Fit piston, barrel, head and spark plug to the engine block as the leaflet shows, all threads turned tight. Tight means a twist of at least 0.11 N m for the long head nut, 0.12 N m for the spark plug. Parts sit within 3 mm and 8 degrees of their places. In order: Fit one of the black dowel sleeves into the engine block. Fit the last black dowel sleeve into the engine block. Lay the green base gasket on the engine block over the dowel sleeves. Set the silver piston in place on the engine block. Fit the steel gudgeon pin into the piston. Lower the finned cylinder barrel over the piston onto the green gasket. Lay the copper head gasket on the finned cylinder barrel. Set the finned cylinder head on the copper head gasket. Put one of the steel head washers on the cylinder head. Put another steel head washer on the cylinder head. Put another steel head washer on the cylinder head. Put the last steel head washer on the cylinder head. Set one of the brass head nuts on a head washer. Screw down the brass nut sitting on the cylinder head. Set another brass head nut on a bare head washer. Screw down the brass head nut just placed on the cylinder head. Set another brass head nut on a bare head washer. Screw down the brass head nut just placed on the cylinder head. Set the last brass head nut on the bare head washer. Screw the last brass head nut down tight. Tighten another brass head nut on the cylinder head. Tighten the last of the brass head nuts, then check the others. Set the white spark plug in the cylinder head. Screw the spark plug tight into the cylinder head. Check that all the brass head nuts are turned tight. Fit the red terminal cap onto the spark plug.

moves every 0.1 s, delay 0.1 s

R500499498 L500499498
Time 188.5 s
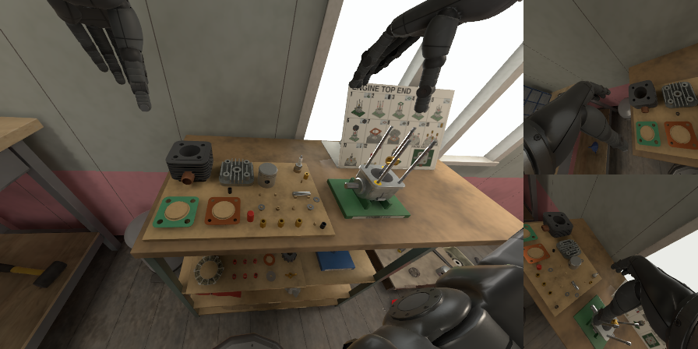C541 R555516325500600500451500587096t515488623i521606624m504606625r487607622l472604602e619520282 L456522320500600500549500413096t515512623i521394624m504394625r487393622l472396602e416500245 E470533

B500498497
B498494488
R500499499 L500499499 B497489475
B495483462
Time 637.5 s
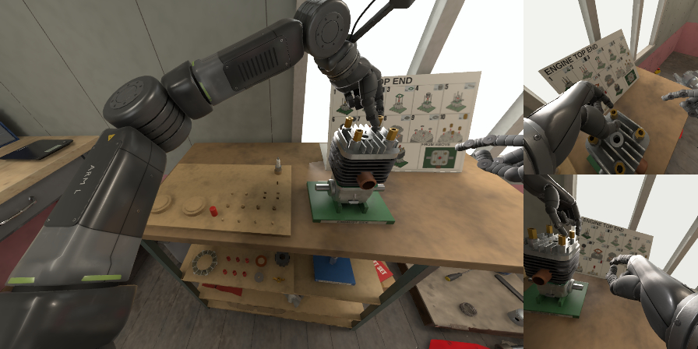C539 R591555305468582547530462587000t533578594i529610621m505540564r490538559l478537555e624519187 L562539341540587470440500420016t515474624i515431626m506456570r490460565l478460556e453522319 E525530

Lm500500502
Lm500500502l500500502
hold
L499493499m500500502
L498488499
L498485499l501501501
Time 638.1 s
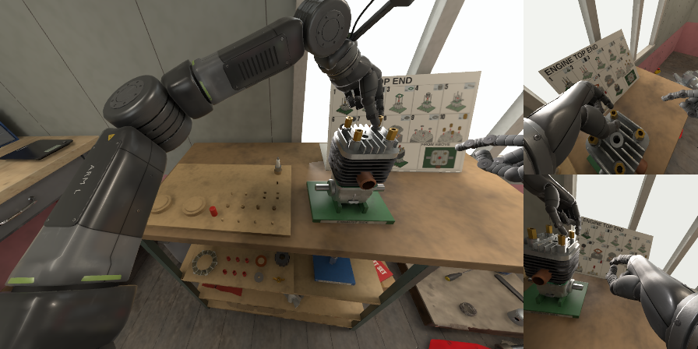C539 R591555305468582547530462587000t533578594i529610621m505540564r490538559l478537555e624519187 L562537341540587470440500420015t515474624i515432626m506456574r490460566l478460559e454521318 E525530

L498488499
L499493500
hold
hold
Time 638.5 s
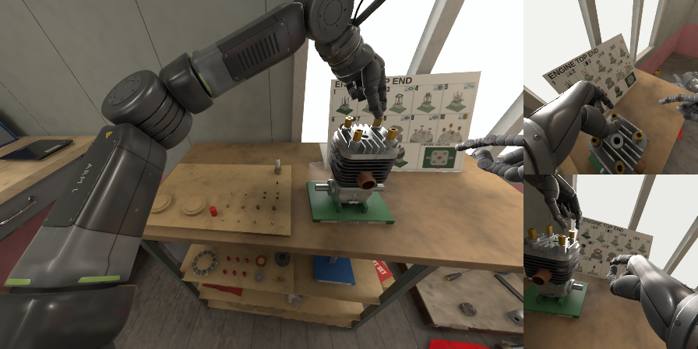C539 R591555305468582547530462587000t533578594i529610621m505540564r490538559l478537555e624519187 L562534341540587470440500420015t515474624i515432626m506456574r490460566l479461560e455520318 E525530

hold
L495498499500497498500
L491497499499493495500
L487496499498488492500
L484496500497485491500e472496498
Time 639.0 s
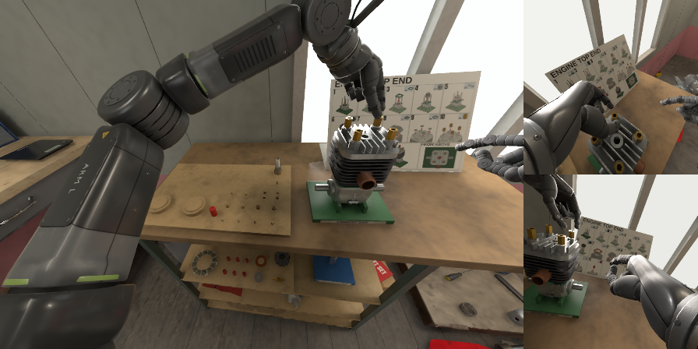C539 R591555305468582547530462587000t533578594i529610621m505540564r490538559l478537555e624519187 L561534341544585471443501418015t515474624i515432626m506456574r490460566l479461560e452520318 E525530

L483496500497483489500e472495497
L482496499496483489500e473495496
L482497499496483489500
L482496499496482489500
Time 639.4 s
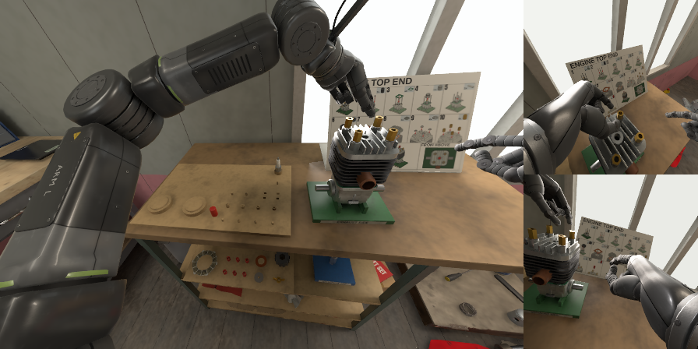C539 R591555306468582547530462587000t533578594i529610621m505540564r490538559l478537555e624519187 L555533341561577479463504407015t515474624i515432626m506456574r490460566l479461560e441518317 E525530

L482496499496481488500
L483496499496482488500
L484496499497483489500
L486498498497485491500
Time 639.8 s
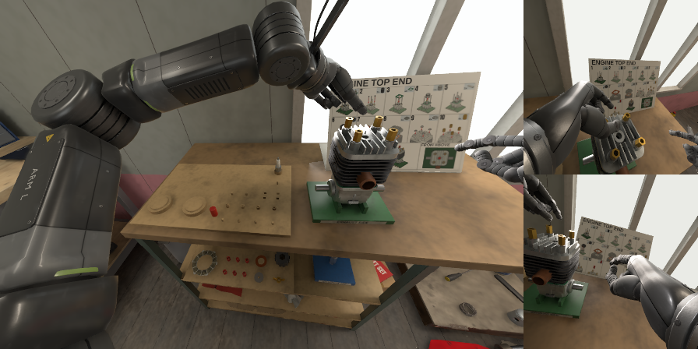C539 R591555306468582547530462587000t533578594i529610621m505540564r490538559l478537555e624519187 L549531342576565493488503401015t515474624i515432626m506456574r490460566l479461560e432518315 E525530

L490505499498490494500
L495511499498495497500
L497510500499498499500
hold
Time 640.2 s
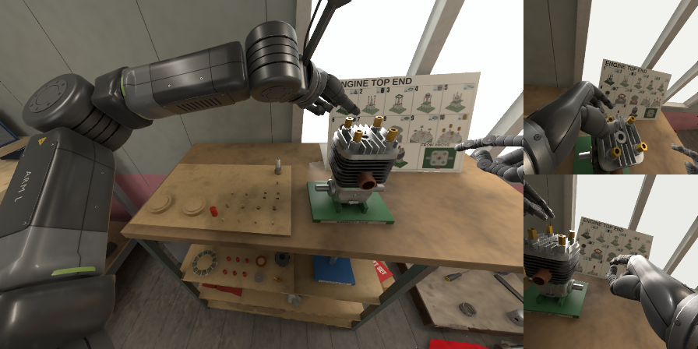C539 R591555306468582547530462587000t533578594i529610621m505540564r490538559l478537555e624519187 L546533342582558503503501400015t515474624i515432626m506456574r490460566l479461560e429519315 E525530

hold
hold
L500506498500499500500e501499500
L500513498500498500500e502501501
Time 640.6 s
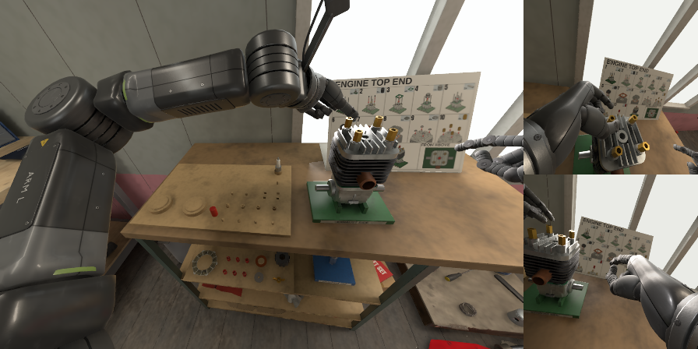C539 R591555306468582547530462587000t533578594i529610621m505540564r490538559l478537555e624519187 L545534342582557504504500400015t515474624i515432626m506456574r490460566l479461560e429519316 E525530

L500516498500498500500e502503502
L499514499500498500500
L499508499
hold
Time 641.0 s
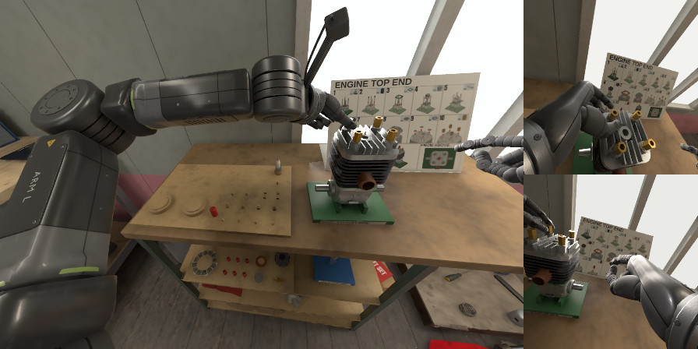C539 R592555306468582547530462587000t533578594i529610621m505540564r490538559l478537555e624519187 L546540342582557506507500400015t515474624i515432626m506456574r490460566l479461560e430521316 E525530

hold
Lt500498501i500504500
Lt500496501i500506500
Lt500496500i500506500
Lt500494500i501506500
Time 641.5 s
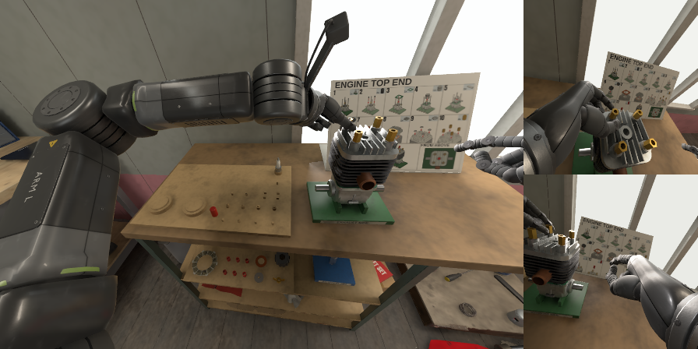C539 R592555306468582547530462587000t533578594i529610621m505540564r490538559l478537555e624519187 L546541342582557506507500400012t515473625i515435626m506456574r490460566l479461560e430521316 E525530

Lt500494500i501506500
Lt500495500i501506500
Lt500494500i500501500
Lt502485495i503516494m500501498r500500498l500499499
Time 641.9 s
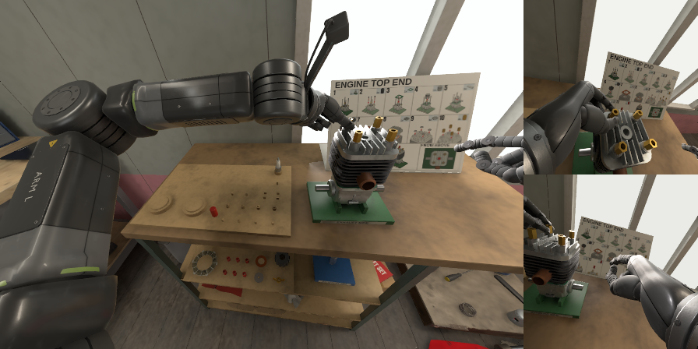C539 R592555306468582547530462587000t533578594i529610621m505540564r490538559l478537555e624519187 L546541342582557506507500400004t515467625i516441626m506456574r490460566l479461560e430521316 E525530

Lt504471487i506530485m500500497r500500497l500500497
Lt505461478i508540475m500500497r500500497l501500497
Lm500500497r500500497l501500497
Lt506461478i509540475m500500497r500500497l501499497
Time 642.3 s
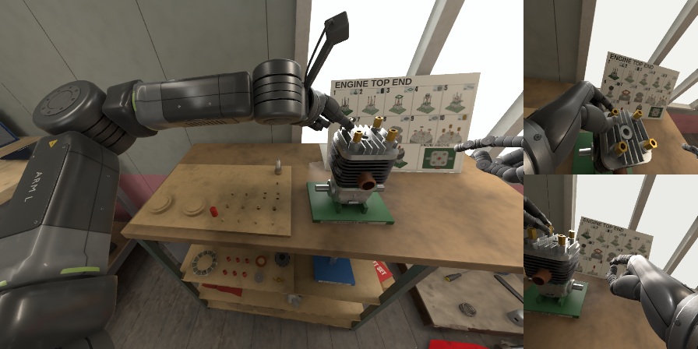C539 R592555306468582547530462587000t533578594i529610621m505540564r490538559l478537555e624519187 L546541342582557506507500400000t515464624i516442626m506456572r490460564l479461557e430521316 E525530

Lm500500497r500500497
Lm500500497r500500497l500500498
Lt506462479m500500497r500500497l500500498
hold
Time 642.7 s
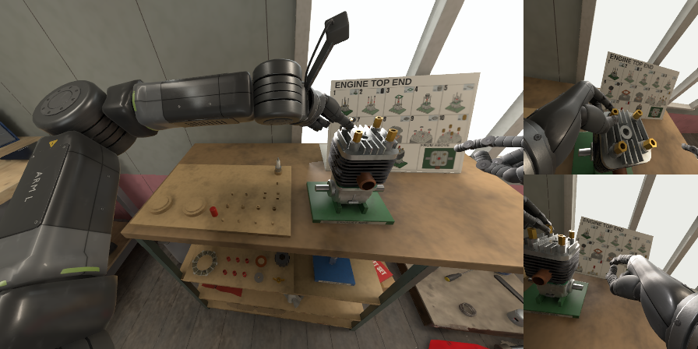C539 R592555306468582547530462587000t533578594i529610621m505540564r490538559l478537555e624519187 L546541342582557506507500400000t515464624i516442626m506456568r490460560l479460554e430521316 E525530

Lm500500497r500499498l500499498
hold
hold
L498499500500503500500m500499498r499499499l500499499
L498499500500506500500
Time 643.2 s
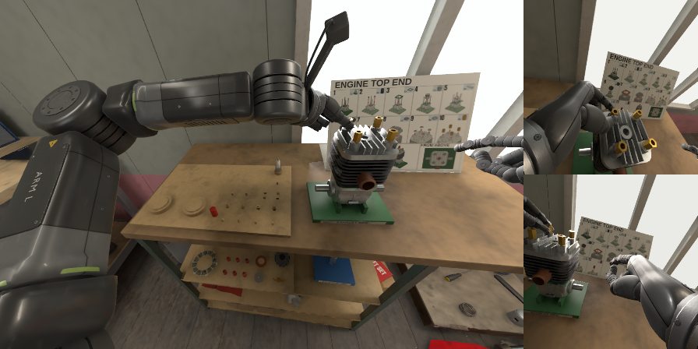C539 R592555306468582547530462587000t533578594i529610621m505540564r490538559l478537555e624519187 L546541342582557506507500400000t515464624i516442626m507456564r491459557l479459552e430521316 E525530

L498499501500511500500
L499499502500514500500r500499499
L499499502500515500500
L499499501500514499500
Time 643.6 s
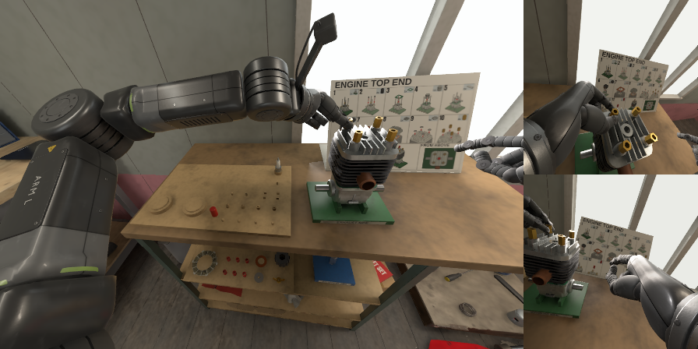C539 R592555306468582547530462587000t533578594i529610621m505540564r490538559l478537555e624519187 L546541342581558493491500400000t515464624i516442626m507455563r490458556l478459551e427524317 E525530

L499499501500511499500
L499499500500508500500
hold
L499499499500502500500
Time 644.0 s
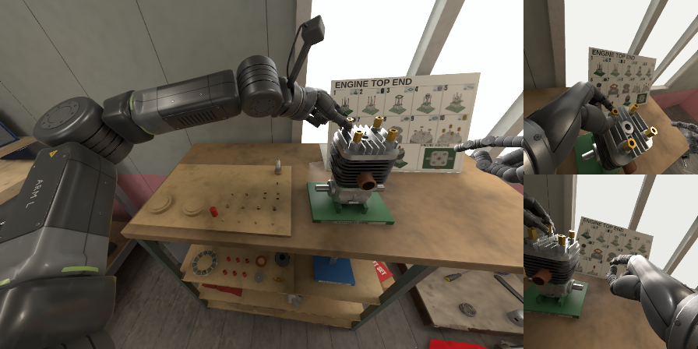C539 R592555306468582547530462587000t533578594i529610621m505540564r490538559l478537555e624519187 L546541342580558482477500403000t515464624i516442626m507455563r490458556l478459551e424526317 E525530

hold
hold
hold
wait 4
L499500499500504500500e500498499
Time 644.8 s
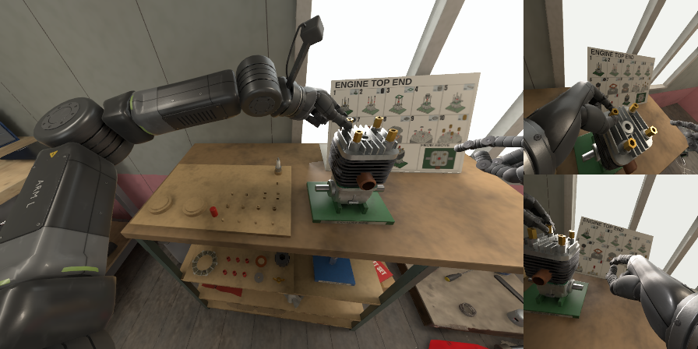C539 R592555306468582547530462587000t533578594i529610621m505540564r490538559l478537555e624519187 L546541342580557481476500403000t515464624i516442626m507455563r490458556l478459551e424527317 E525530

L500500500500508500500
L500499501500513500500
L500499501500516500500
L500499501500517500500
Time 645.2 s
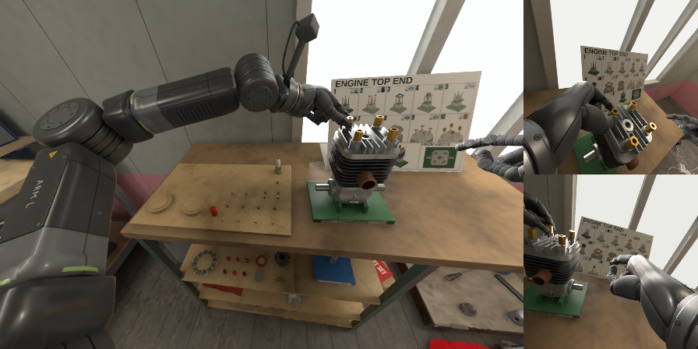C539 R591555305468582547530462587000t533578594i529610621m505540564r490538559l478537555e624519187 L546540342576558471464500407000t515463624i516442626m507455563r490458556l478459551e424527317 E525530

L500499501500516500500
L500499500500513500500
L500499500500510500500
hold
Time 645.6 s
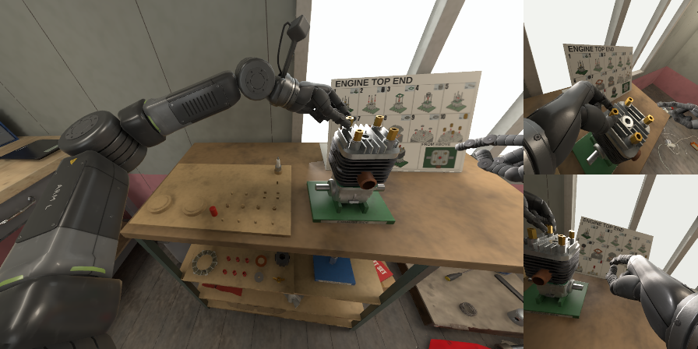C539 R591555305468582547530462587000t533578594i529610621m505540564r490538559l478537555e624519187 L546540342569558456447500415000t515463624i516442626m507455563r490458556l478459551e426533319 E525530

hold
hold
L500499499500503500500
L500499500500507500500
L500499500500512500500
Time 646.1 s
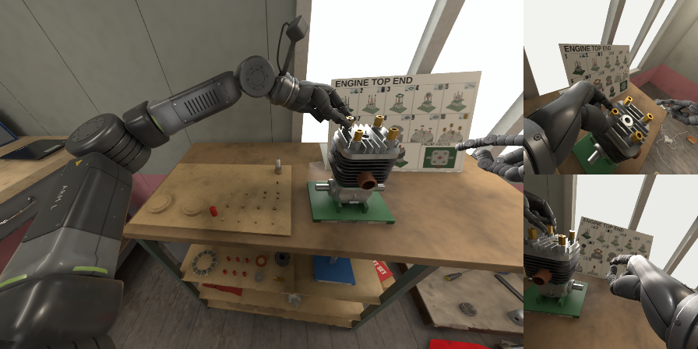C539 R591555305468582547530462587000t533578594i529610621m505540564r490538559l478537555e624519187 L546540342567558453443500418000t515463624i516442626m507455563r490458556l478459551e427535320 E525530

L501499500500515500500
L502500500500516499500
L502500499500514499500e517507504
L502500498500511500500t505465480i508538476r499499500
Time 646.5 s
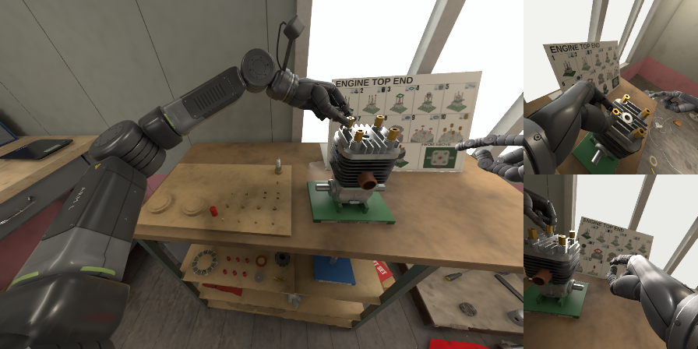C539 R591555305468582547530462587000t533578594i529610621m505540564r490538559l478537555e624519187 L546540343557557441428500431000t515458622i517446625m507455563r490458556l478459551e435540322 E525530

L504501495500509501500
Lt506468481
hold
hold
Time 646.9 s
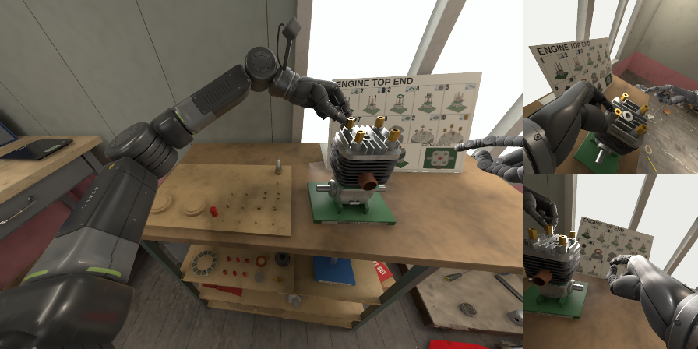C539 R591555305468583547530462587000t533578594i529610621m505540564r490538559l478537555e624519186 L546540343551557435421500438000t513456622i516446625m507455563r489457556l478459551e438541323 E525530

hold
Lt507473485i507533480m500500501
Lt504490495i503516492m500499503r500500503l500500503
Lt502510502i499494500m500503507r501504506l501502507
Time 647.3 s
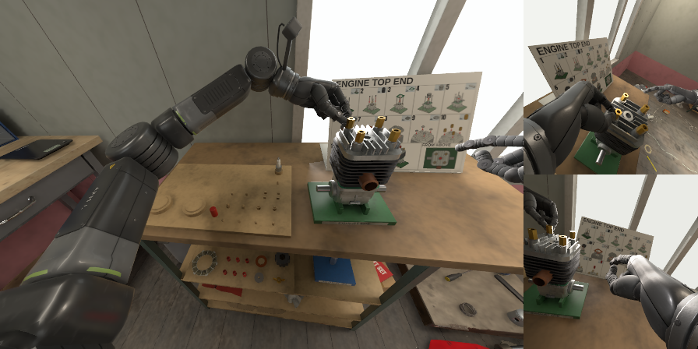C539 R591555305468583547530462588000t533578594i529610621m505540564r490538559l478537555e624519186 L546540343551557435421500438000t513457622i516447625m507455563r489457556l478459551e438541323 E525530

L503500492501501500500t502518503i499485501m500502509r501503509l500501505
L502500493t502520503i498483501
Lt503518502i499486501m499499504l500500502
Lt500505500i499496500
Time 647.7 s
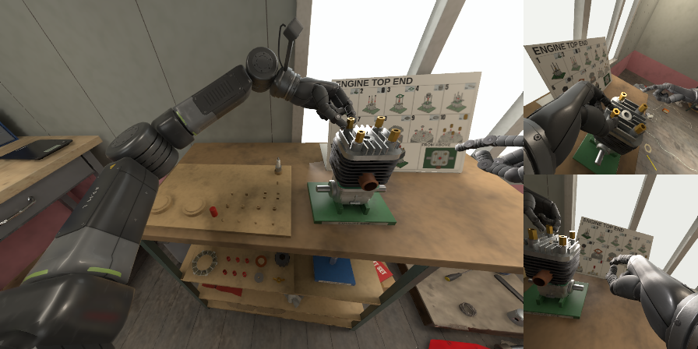C539 R591555305468582547530462587000t533578594i529610621m505540564r490538559l478537555e624519186 L546540342550557435420501440011t515472624i515434625m507457572r490460565l478460557e438541323 E525530

Lt500499500i500501500
Lt499497500i500503500
Ll500501501
Lt500499500i500502500
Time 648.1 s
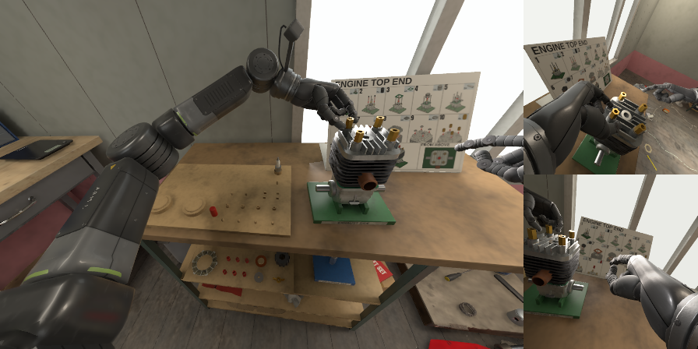C539 R591555306468582547530462587000t533578594i529610621m505540564r490538559l478537555e624519187 L546541342550558435421501439017t515476624i515431625m506456574r490460566l478460559e438541323 E525530

Lt500499500
hold
Ll501500500
L499499499500498500500
L499499499500494500500
L498499498500489500500
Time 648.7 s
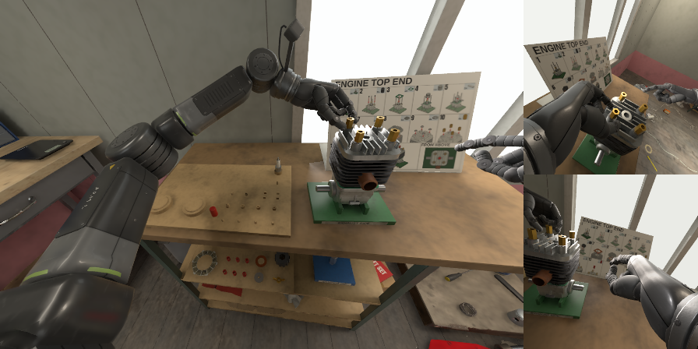C539 R591555306468582547530462587000t533578594i529610621m505540564r490538559l478537555e624519187 L546541342552558437423500436016t515475624i515431625m506456574r490460566l479461559e437541323 E525530

L497498497500484500500
L497498496500482500500
L498498496500482500500
L498499497500485500500
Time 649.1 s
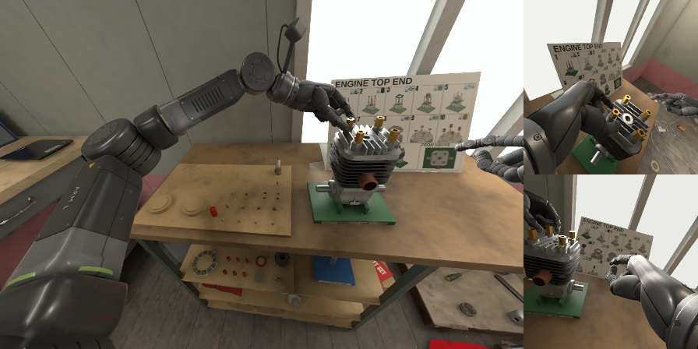C539 R591555306468582547530462587000t533578594i529610621m505540564r490538559l478537555e624519187 L546540342565558450439500421016t515475624i515431625m506456574r490460566l479461559e429536321 E525530

L499499498500488500500
L499500498500492500500
L499499499
Le500496499
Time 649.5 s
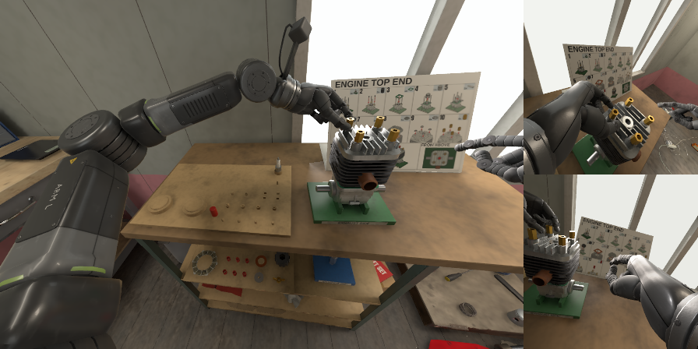C539 R591555306468582547530462587000t533578594i529610621m505540564r490538559l478537555e624519187 L546541342570558459449500414016t515475624i515431625m506456574r490460566l479461559e426533319 E525530

hold
hold
L499500498500496500500
L499499497500491500500t500495499i500505499
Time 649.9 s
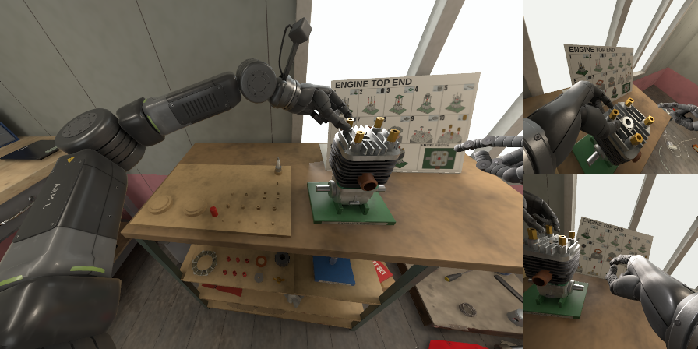C539 R592555306468582547530462587000t533578594i529610621m505540564r490538559l478537555e624519187 L547541342571558460451500413016t515475624i515431625m506456574r490460566l479461559e426531319 E525530

L499498496500486500500t500499500i500501500
L499499496500482500500
L499499496500481500500
L499499496500480500500e503482494
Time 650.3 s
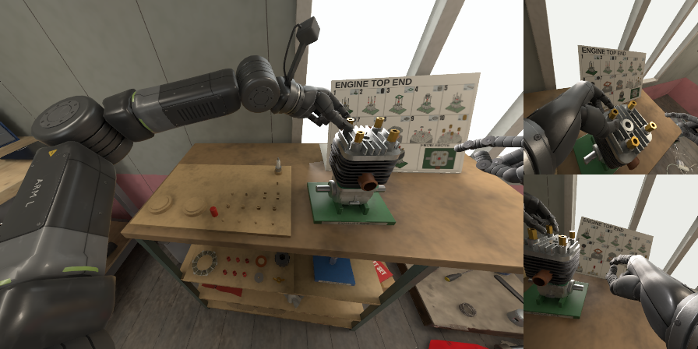C539 R592555306468582547530462587000t533578594i529610621m505540564r490538559l478537555e624519187 L547541342577558474468500405014t515473624i515433625m506456574r490460566l479461559e424526317 E525530

L499499496500480500500e508482495
L499499497500481499500
L500498497500485499500
L500498498500489500500
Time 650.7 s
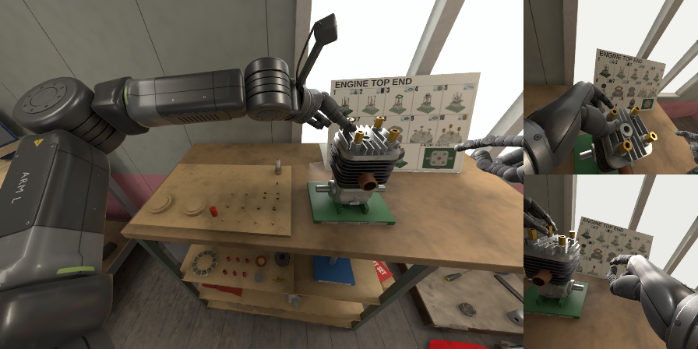C539 R592555306468582547530462587000t533578594i529610621m505540564r490538559l478537555e624519187 L547541341582557495494501400014t515473624i515432625m506456574r490460566l479461559e426519315 E525530

hold
hold
L498499499
hold
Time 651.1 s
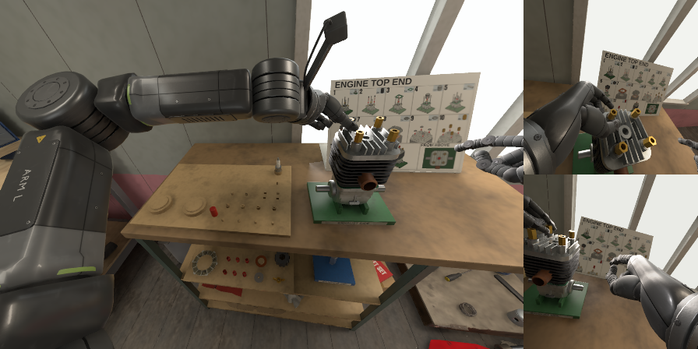C539 R592555306468582547530462587000t533578594i529610621m505540564r490538559l478537555e624519187 L547541341582558501501501400014t515473624i515432625m506456574r490460566l479461559e429518315 E525530

hold
Lt500496500i500505500
L498498500
Lt500496500i500505500
Lt500496500i500505500
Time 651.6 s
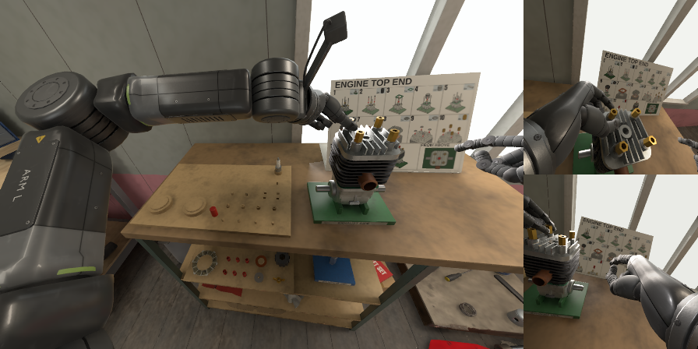C539 R591555306468582547530462587000t533578594i529610621m505540564r490538559l478537555e624519187 L547540341582558501501501400010t515471624i515436626m506456574r490460566l479461559e429518315 E525530

Lt500496500i500505500
Lt500496500i501505500
Lt500501500
Lt501488496i502513495m500500499r500500499l500500499
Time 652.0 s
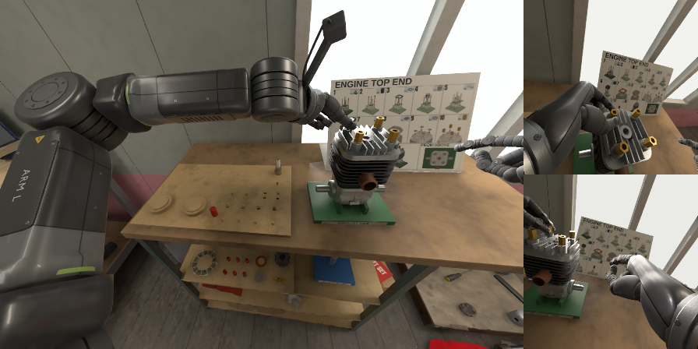C539 R592555306468582547530462587000t533578594i529610621m505540564r490538559l478537555e624519187 L547540341582558501501501400003t515467624i516442626m506456574r490460565l479461559e429518315 E525530

Lt503475490i504524489m500500497r500500497l500500498
L499499499t504466484i506532482l500500497
Lm500500497r500500497
L498499500500502499500m500500497r500500497l501499498
L499499500500506499500m500500497l501499498
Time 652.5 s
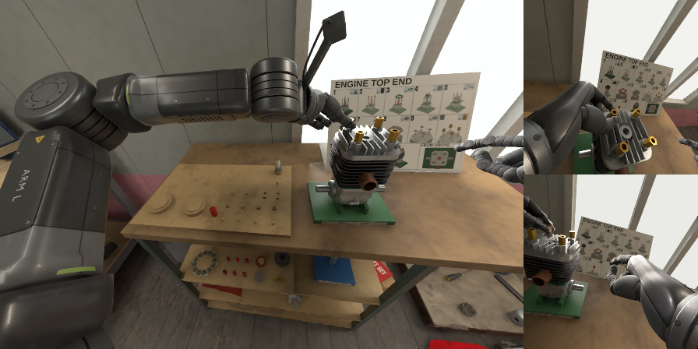C539 R591555306468582547530462587000t533578594i529610621m505540564r490538559l478537555e624519187 L547540341582557500500501400001t515465624i516443625m506456570r491460562l479461556e428518315 E525530

L499499501500512500500m500500497r500500497l501499498
L499499502500516501500
L499499502500516500500m500500497r499499497l500500498e492506500
L499499501500514500500
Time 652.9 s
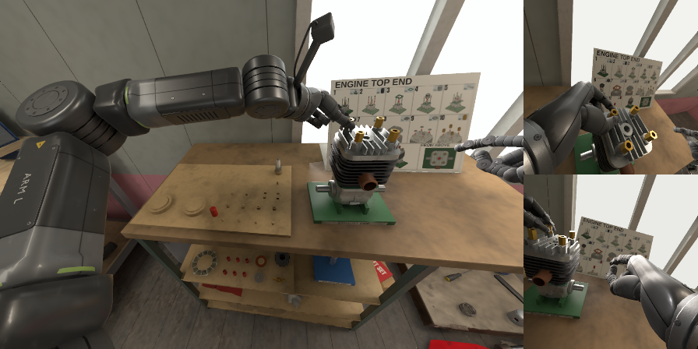C539 R592555306468582547530462587000t533578594i529610621m505540564r490538559l478537555e624519187 L547540341580558487484500401001t515465624i516443625m506456567r491460559l479460554e426520315 E525530

L499499501500509499500m500500497l500500498
hold
Lm500499498r500499499l500499499
hold
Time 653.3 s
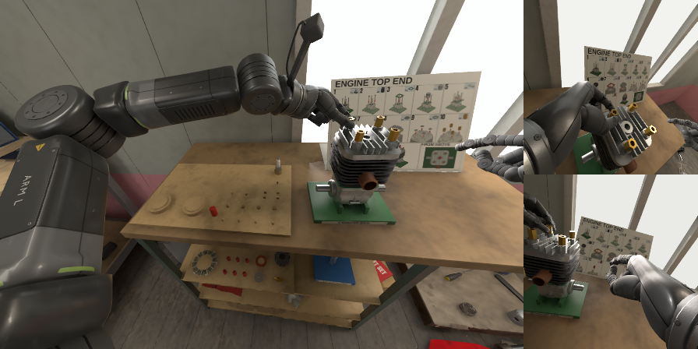C539 R591555306468582547530462587000t533578594i529610621m505540564r490538559l478537555e624519187 L547540341579557478473500404001t515465624i516443625m506455564r490459557l479459552e424522315 E525530

hold
Lt505468485r500499499l500499499
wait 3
L499499501500505500500
L499499501500510501500
L499499502500514500500
